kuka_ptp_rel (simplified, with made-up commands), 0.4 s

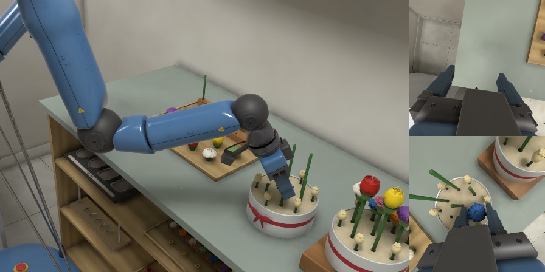R joints 49 11 101 7 -83 -13, 443 -591 128, 40 -28 -87, -58 -82 0, 40. L joints 4 -12 141 0 -105 -6, 400 238 194, 41 3 -91, -2 -100 -4, 94. Torso joints 705. Base. Camera -297 -1005 739, 63 58 -52, 71 -70 8

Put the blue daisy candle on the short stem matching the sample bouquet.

R: PTP_REL {A1 0.02, A2 -0.61, A3 -1.79, A4 0.05, A5 2.39, A6 -0.31}
R: GRIP(30.5)
